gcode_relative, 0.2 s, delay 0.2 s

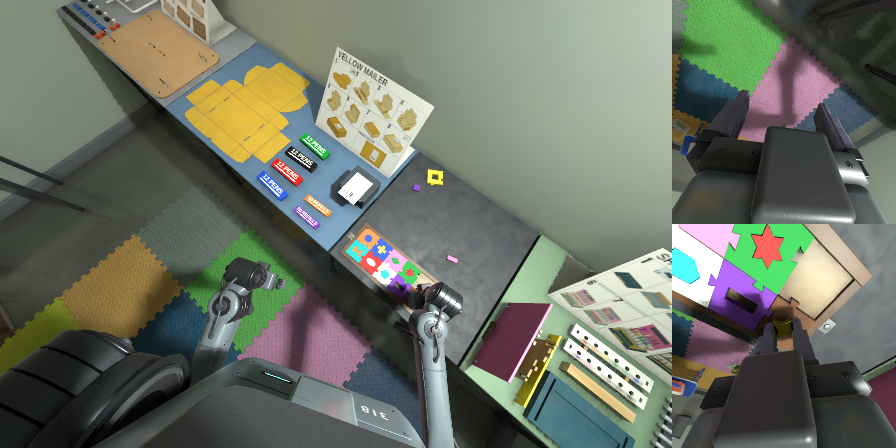R 284 -246 31, 0 0 -100, 35 -94 0, 25. L 200 250 58, 0 0 -100, 0 -100 0, 94. Base. Camera 210 15 834, 30 9 -95, 29 -96 0

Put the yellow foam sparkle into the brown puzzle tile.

T1 G91 G1 X0.0 Y0.0 Z-0.8 A0.0 B0.0 C0.0 S40.3
